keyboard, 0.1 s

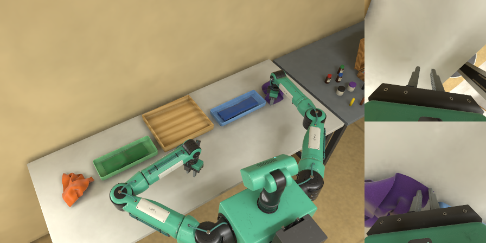R 529 1553 1450, 1 100 0, -34 0 -94, 18. L 13 1475 893, -1 100 0, 85 1 -53, 29. Base. Camera 1566, -2 77 64, 100 2 0

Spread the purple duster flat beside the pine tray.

R> w1 x8
